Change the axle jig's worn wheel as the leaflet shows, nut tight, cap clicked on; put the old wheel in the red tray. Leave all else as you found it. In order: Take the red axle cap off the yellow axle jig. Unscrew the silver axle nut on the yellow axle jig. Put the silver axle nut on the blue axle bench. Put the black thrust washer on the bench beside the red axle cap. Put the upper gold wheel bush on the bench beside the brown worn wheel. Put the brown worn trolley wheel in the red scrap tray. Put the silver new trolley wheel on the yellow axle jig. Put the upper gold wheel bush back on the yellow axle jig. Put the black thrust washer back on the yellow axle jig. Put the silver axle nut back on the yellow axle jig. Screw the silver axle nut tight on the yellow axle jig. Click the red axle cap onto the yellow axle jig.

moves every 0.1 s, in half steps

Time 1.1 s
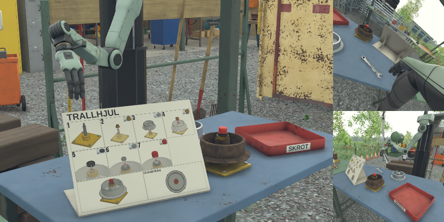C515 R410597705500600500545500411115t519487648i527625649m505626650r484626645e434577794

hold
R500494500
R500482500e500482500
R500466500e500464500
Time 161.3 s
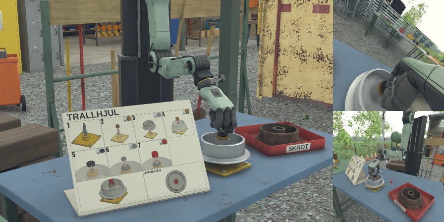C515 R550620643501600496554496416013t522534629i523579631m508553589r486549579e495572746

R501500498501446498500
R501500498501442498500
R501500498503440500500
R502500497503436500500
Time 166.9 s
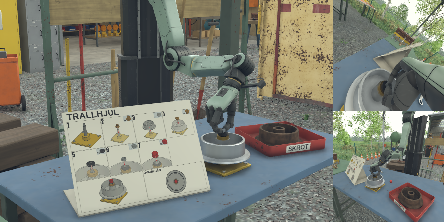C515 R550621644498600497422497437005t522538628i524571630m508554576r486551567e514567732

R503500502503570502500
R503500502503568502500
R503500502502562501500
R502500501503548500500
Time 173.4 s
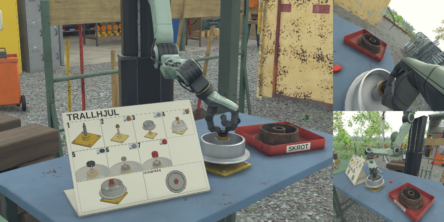C515 R551620643504600501599496510005t522538628i524571630m508552581r487549572e500564718

R497500500497572500500
R497500500497572500500m500501497r500501497
R497500500498570499500
R497500500498566499500
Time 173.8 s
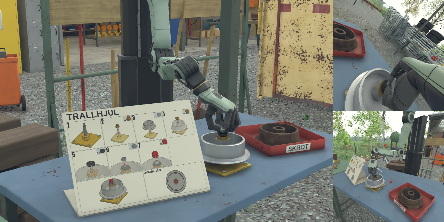C515 R551621643503600499590497457005t522538628i524571630m508553577r486550569e497570735

R499500502497564500500m500501499r500502499
R499500502499560502500
R499500502499556502500
R499500502497554500500
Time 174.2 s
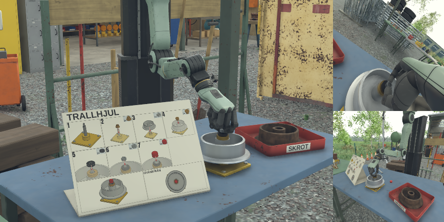C515 R550621643502600498561497421005t522538628i524571630m508554576r486552568e496572745

R499500502497554500500
R499502502499554502500
R499502502500552500500
R500500503500552500500
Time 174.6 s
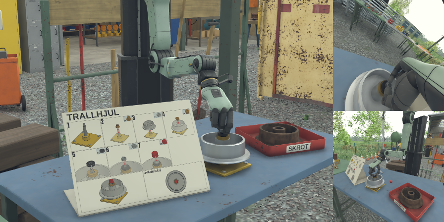C515 R550621643501600496524496403005t522538628i524571630m508554576r486552568e496573748

R500500503500554503500
R500500503500556503500
R500500503499560502500
R500502503500564500500
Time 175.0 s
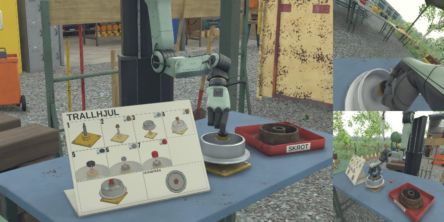C515 R550621643500600496481496402005t522538628i524571630m508554576r486552568e500572745

R500500503502568501500
R502500504503570502500
R502502504502572501500
R502500504502572501500
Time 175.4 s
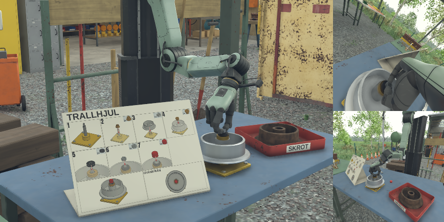C515 R550621644498600497433497426005t522538628i524571630m508554576r486552568e511568736

R503500502502572501500
R503502502502572501500
R503500502502570501500
R502500501504560501500
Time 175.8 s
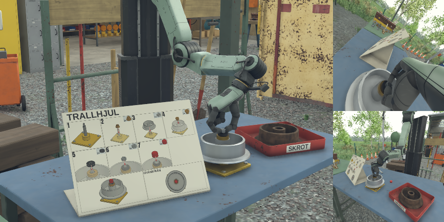C515 R550621644497600498404496472005t522538628i524571630m508554576r486552568e523561722

R502500501503550500500
R502500501503530500500
hold
hold
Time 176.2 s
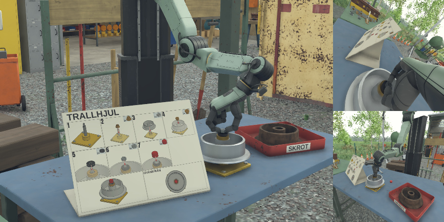C515 R550621645496600500400496496005t522538628i524571630m508554576r486552568e528556715

Rt501506498i502492497m500500499r500500499
R500500500500500500500t500505498i501493497
Rt500503499i501496498
Rt500501500i500499500m500500501r500500501
R502502501500490500500t500500499i500501500
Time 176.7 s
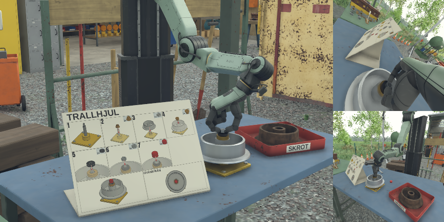C515 R550621645496600500400496495007t522537628i524572631m508554576r486552567e528556715

R500502500500476500500
R500500500500460500500t500499500
R498500499500442500500t500498500i500501499
R498500499498432499500t500495501i499504499
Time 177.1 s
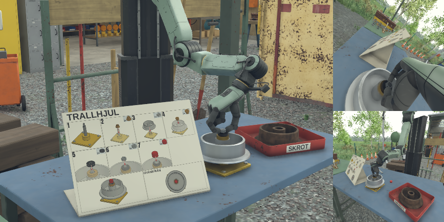C515 R550621644497600500408497460009t522536628i524574630m508554576r486552568e522561723

R498500499498428499500t500497500
R498500499497428500500t500499500
R497500498497428500500t500501500i500502501m500499504r500498503
R498500499498428499500m500498508r500498506
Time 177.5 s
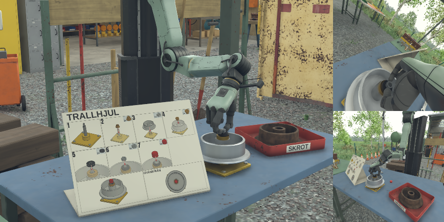C515 R550621644497600498443497418013t522534628i523578630m508553579r487551570e510569736

R498500499498428499500m500498509r500499506
R498500499498430499500m500500507r500499506
R500500497498434499500r500499505
R500500497498438499500r500499503
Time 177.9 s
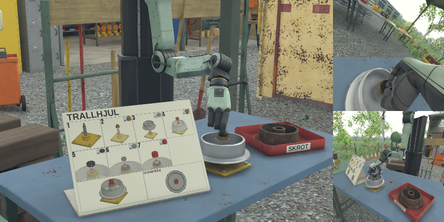C515 R550621644498600497492497400012t522534628i524578631m508553587r487549578e500572745

R500500497498442499500m500500501r500499502
R500500497500444497500m500500501
R500498497500444497500m500500501
R498500499500446497500m500500501r500500501
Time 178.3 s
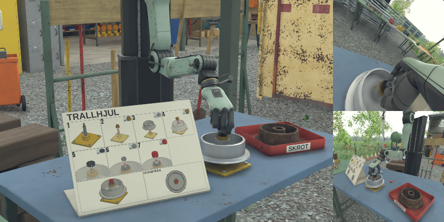C515 R550621643500600497535497406012t522534628i523579631m508553588r487548579e496573748

R501500498500448497500
R501500498500446500500
R501500498500446500500m500500501
R501500498501444498500
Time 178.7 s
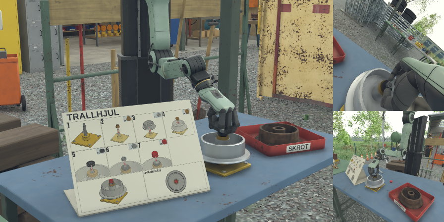C515 R551621643502600497570496429012t522534628i523579631m508552589r487548579e496572744

R500500497501442498500
R500500497501440498500
R501500498503434500500
R503500500502430501500
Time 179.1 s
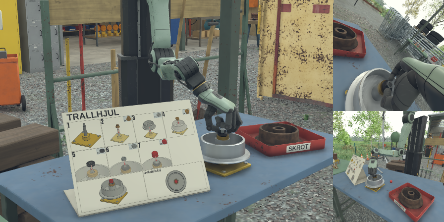C515 R551621643503600498595496470012t522534628i523579631m508552590r487548579e497570733

R503500500502428501500
R503500500503428500500
R501498498503428500500
R500498500502428501500
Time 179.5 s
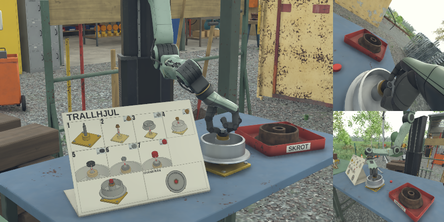C515 R551621643504600500597496525012t522534628i523579631m508552590r487548579e500564716

R502500501502428501500
R503500502502428501500
R502498501502428501500
R502498501503430502500t500500501
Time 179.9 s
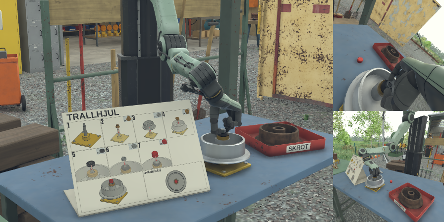C515 R552621643504600502569496572012t522534628i523579631m508552590r487548579e507553700

R500498503502438504500
R500498503500450503500
R500498503502472501500
R502498501502490501500
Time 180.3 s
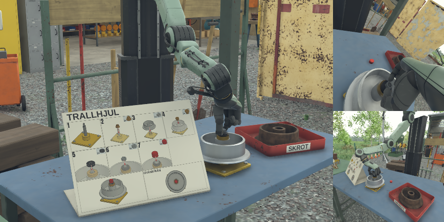C515 R552621644502600503545496589012t522534629i523579631m508552590r487548579e514544691

R500500500
hold
Rt500501500i500498500
Rt500505500i500495500
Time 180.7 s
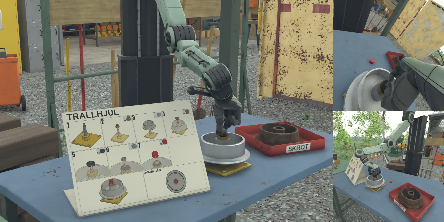C515 R552621644502600504544496590011t522535629i523577631m508552590r487548579e514543690

R500500500500502500500i500495500
Ri500499500
R499500502500504500500t500501498i500498498m500500499
R499500502500516500500t501505497i501494497m500500496r500500497
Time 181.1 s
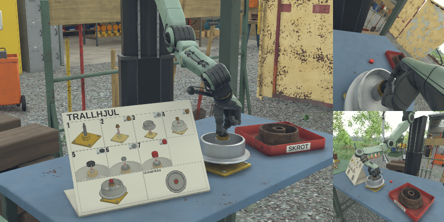C515 R552621644502600503547496588007t522537629i524574630m508552589r487548579e514543690

R500502500500530500500t501509495i502490495r500500496
R498500499500548500500m500500496
R498500499498564499500t501510496i501491496m500500496r500500497
R498498499498572499500m500500496r500500497
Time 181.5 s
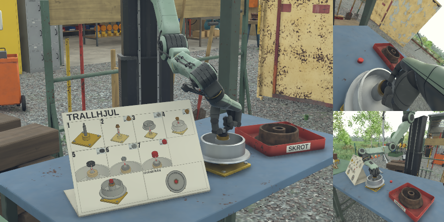C515 R552621643503600502578496562004t522539628i524572629m508553583r487548575e508552699

R497498500500572500500m500500496r500500497
R497500500500572500500i502491496m500500496r500501497
R498500499498572499500t502510496i502490496m500500496r500501497
R497500500498572499500
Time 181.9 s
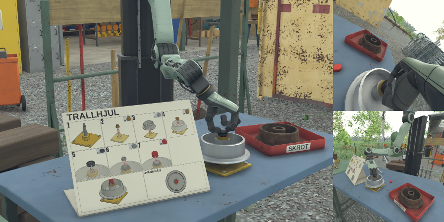C515 R551621643504600501599496512004t522539628i525572630m508553578r487549571e501563715

R497500500498572499500m500501497r500501497
R499500502499572502500
R499500502499572502500
R499500502498570499500r500502499
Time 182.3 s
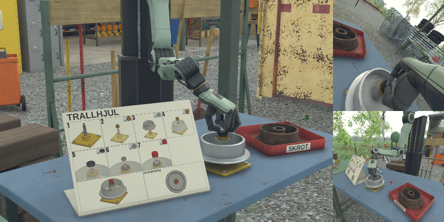C515 R551621643503600499591497458005t522539628i525571630m508554576r487550568e497570732

R499500502497566500500
R499500502497562500500
R499500502497558500500
R500500503499556502500
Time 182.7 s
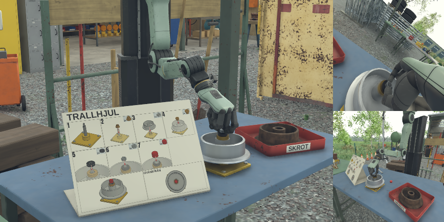C515 R550621643502600498562497422005t522539628i525572630m508554576r487552568e496572744

R500500503499554502500
R500500503499554502500
R500500503499554502500
R500500503499552502500
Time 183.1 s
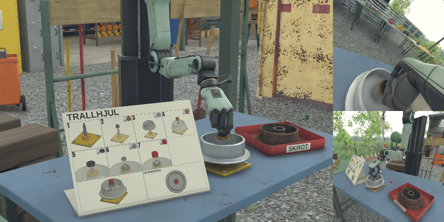C515 R550621643501600497525497403005t522539628i525572630m508554576r487552568e496573748

R500500503499552502500
R500500503499556502500
R500500503499558502500
R500500503499560502500
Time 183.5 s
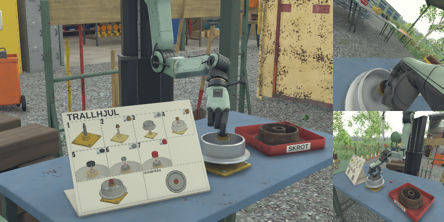C515 R550621644500600496482496402005t522539628i525572630m508554576r487552568e499572746

R503500502502566501500
R503500502502572501500
R503500502500572503500
R503500502500572503500
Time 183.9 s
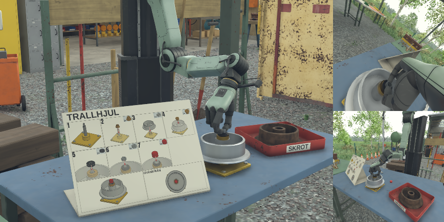C515 R550621644498600497434496425004t522539628i525572630m508554576r487552568e509569737

R503502502502572501500
R502502501503572502500
R503500500503572502500
R503500500503568502500
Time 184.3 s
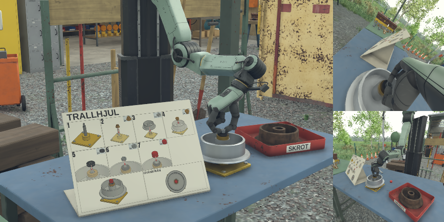C515 R550621645497600498405497470004t522539628i525572630m508554576r487552568e521562724

R503500500502558501500
R502500501502542501500
R502500501502522501500
R500500500
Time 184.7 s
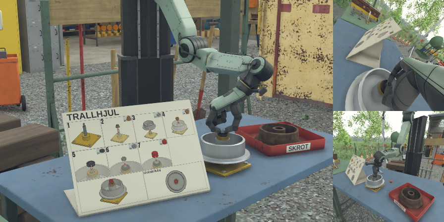C515 R551621645496600500400496496004t522539628i525572630m508554576r487552568e527556716

Rt503507498i501492497
Rt502505498i500494497
Rt501503499i500496498
Rt499501500i500499500
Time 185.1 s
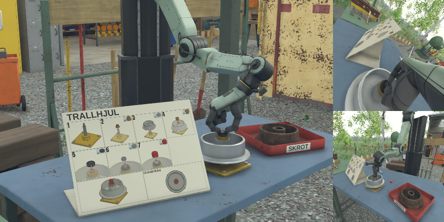C515 R550621645496600500400496496005t523538628i524572630m508554576r487552568e528556715

R500502500500492500500t499500500i501500500
R500502500500478500500t499500500i500501500
R500502500500462500500t499499500
R498502499500444500500t500499500i500501500
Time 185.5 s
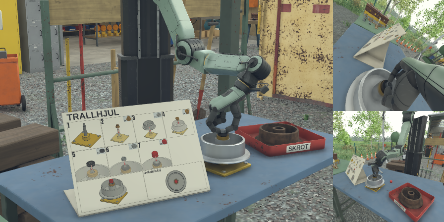C515 R551621644497600499403497474007t522537628i524574630m508554576r487552568e525559720

R497502500500430500500t500495501i500504500
R497502500500426500500t500495501
R498502499499428502500t500495500i500504500
R498502499497428500500t500497499
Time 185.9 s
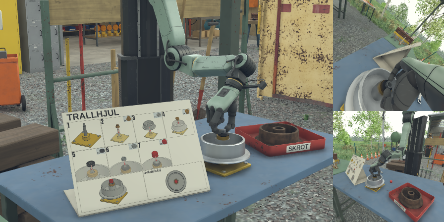C515 R550621644497600498431497428014t522532628i524578630m508554576r487552568e514567733

R498502499498426499500i500501500
R498500499498426499500t500499500i499501500m500499506r500498506
R500500497498430499500i499500500m499499514r500496512
R500500497498434499500t501504500i500496499m499499511r500497509
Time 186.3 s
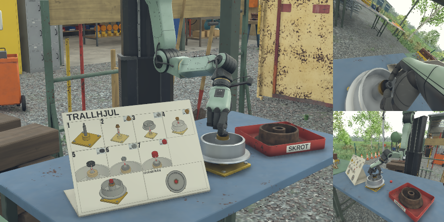C515 R550621644498600497478497402015t522531628i523578630m508552586r487549576e502571743

R500500497498436499500t501508498i501492497m500500502r500500501
R500500497498440499500t501511497i502490497m500500496r500500496
R500500497498444499500t501508497i501495498
R501500496498446499500t500501500i499505502m500500503r500499505
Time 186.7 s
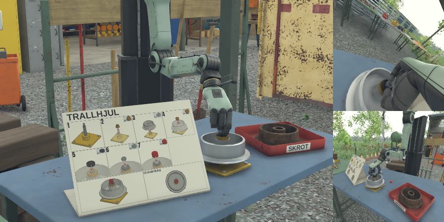C515 R550621644500600497523497403010t522534629i524574629m508552584r487548574e497573748

R501500496498448499500i499506502m500500506
R502500497498448499500i499506502m500500503
R502500497500446497500t500501500m500501502
R502502497501446498500
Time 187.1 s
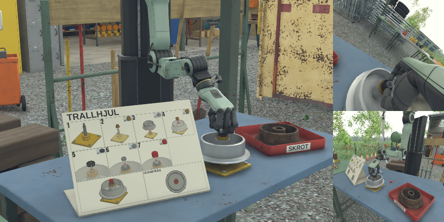C515 R550621643502600497560496420014t522533629i523581631m508552589r487548580e495572746

R502502497500444500500
R502500497500442500500
R502500497503440500500i500498499
R504500498503434500500
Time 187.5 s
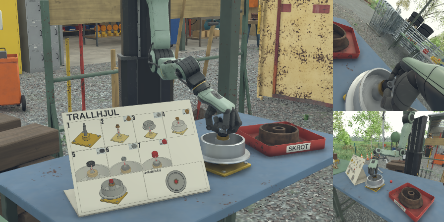C515 R551621643503600498589496455015t522533629i523581631m508553589r487548580e496571738

R504500498502430501500
R504500498502428501500t501503499i500498500
R503500500503428500500
R503500500503428500500t501504498
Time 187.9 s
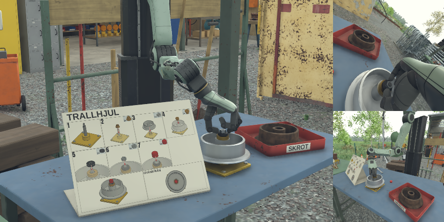C515 R551621643504600499600496508015t522532629i523580631m508553589r487548580e499566721

R504502501502428501500
R503502502502428501500
R503500502502428501500t500505499i500498500
R503500502503428502500t500505498
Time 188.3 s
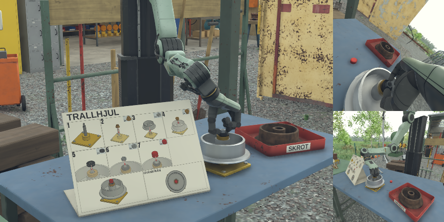C515 R552621643504600501581496559015t523533629i523580631m508553589r487548580e504557705

R502502504503428502500
R502502504502434501500t500505498i501497499
R502500504500446503500t500505498
R502500504500466503500t500506498
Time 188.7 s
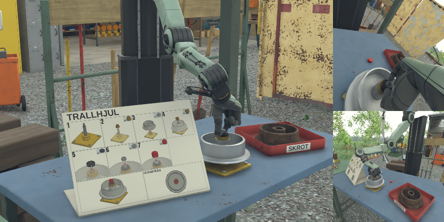C515 R552621643503600502547497588013t522533628i524578630m508553589r487548580e513545692

Ri500497499
Ri499500500
Rt500505499
Ri500501501
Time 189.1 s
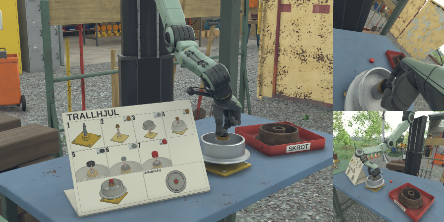C515 R552621643503600502545496589012t522534629i523577630m508553589r487548580e514543690

R501502506502510501500
R499502504502528501500i500501500
R499502504500546503500
R499502504502560501500
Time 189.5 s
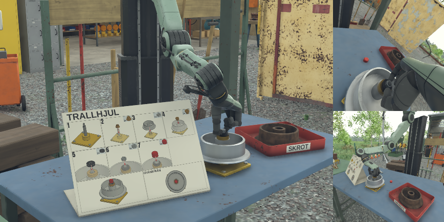C515 R552621643503600502566497575012t522534629i523578630m508553589r487548580e510548695

R499500504500562500500
R499500504500554500500
R502502504500534500500t501504498
hold
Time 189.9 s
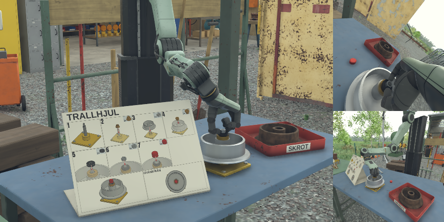C515 R551621643503600501587497550012t522534629i523578630m508553589r487548580e504557705

hold
R504500505502502501500t501503498
R504500505t500501500i500496501
hold
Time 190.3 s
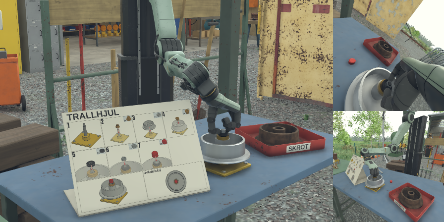C515 R552621643504600501587496549012t522534629i523577631m508553589r487548580e504557705

R502500504502504501500i500495500
R500502503502518501500t500501500i501495500
R500502503500532500500i501495500
R500502503500550500500t501504498i501498499r500500499
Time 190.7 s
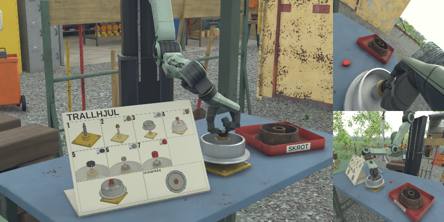C515 R552621643504600501594496533011t522533630i524573631m508553589r487548580e502560709

R499504502500566500500t501509496i501495497m500500497r500500497
R498504503500572500500t501513494i501491495m500500496r500500496
R500502503500572500500i501490495r500500496
R500502503500572500500t502512494m500500496r500500496
